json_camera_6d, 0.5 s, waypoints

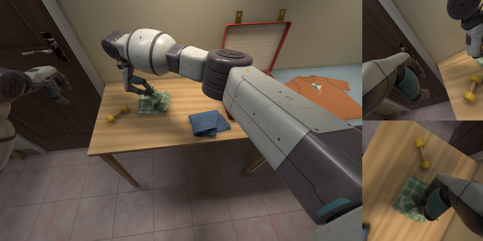R -166 -141 758, 73 39 55, -68 44 59, 0, tips 21 39 152, 29 56 152, 7 53 151. L -460 -104 589, -6 42 91, 28 88 -39, 41, tips 22 -27 153, 29 -88 155, 6 -88 155. Base. Head -6 54. Camera 600, 0 -59 -81
{"right": {"position": [-0.166, -0.141, 0.758], "rotation": [0.014, 0.808, -0.590, -0.679, 0.441, 0.587], "gripper": 0.000, "thumb": [0.021, 0.039, 0.152], "index": [0.029, 0.056, 0.152], "middle": [0.007, 0.053, 0.151]}, "left": {"position": [-0.460, -0.104, 0.589], "rotation": [0.959, -0.228, 0.169, 0.278, 0.880, -0.386], "gripper": 0.041, "thumb": [0.022, -0.027, 0.153], "index": [0.029, -0.088, 0.155], "middle": [0.006, -0.088, 0.155]}, "base": [0.000, 0.000, 0.000], "head": [-0.104, 0.942]}

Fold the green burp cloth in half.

{"right": {"position": [-0.177, -0.134, 0.768], "rotation": [0.009, 0.807, -0.591, -0.621, 0.467, 0.629], "gripper": 0.000, "thumb": [0.025, 0.067, 0.142], "index": [0.028, 0.038, 0.144], "middle": [0.007, 0.050, 0.148]}, "left": {"position": [-0.459, -0.103, 0.589], "rotation": [0.959, -0.229, 0.168, 0.277, 0.880, -0.386], "gripper": 0.041, "thumb": [0.022, -0.027, 0.153], "index": [0.030, -0.089, 0.155], "middle": [0.006, -0.088, 0.155]}, "base": [0.000, 0.000, 0.000], "head": [-0.105, 0.942]}
